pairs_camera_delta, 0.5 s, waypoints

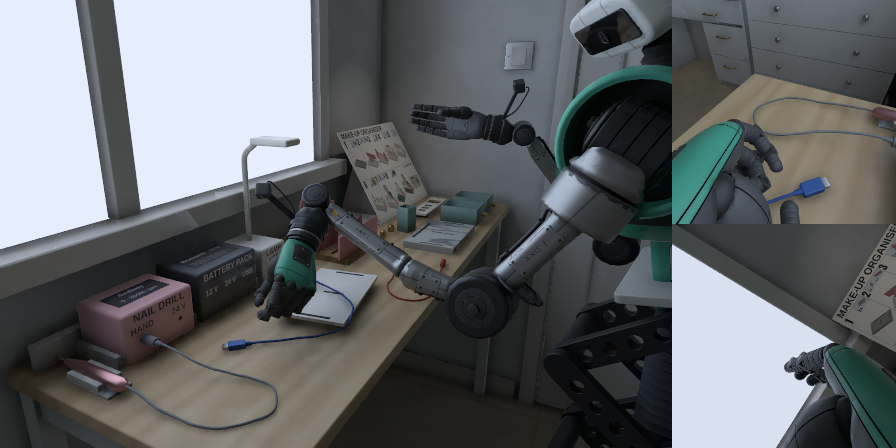R 215 -262 1110, -92 -5 -39, -36 -28 89, 96, tips 15 -12 123, 21 106 124, 4 106 125, -13 107 122, -28 104 102. L -128 148 783, -55 83 10, -24 -27 93, 17, tips 17 -25 107, 17 -70 108, 7 -44 74, -10 -41 66, -22 -39 60. Base. Camera 417, -1 -96 -29

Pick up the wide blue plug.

R: position x=+0 y=+0 z=+0 | L: position x=-3 y=+14 z=-7 rotation rx=+0.9 ry=-0.2 rz=-3.4 grip=-1 thumb thumb_x=+0 thumb_y=+0 thumb_z=+0 index index_x=+0 index_y=+0 index_z=+0 middle middle_x=+0 middle_y=+0 middle_z=+0 ring ring_x=+0 ring_y=+0 ring_z=+0 little little_x=+0 little_y=+0 little_z=+0 | base forward=+0 left=+0 turn_left=+0.0
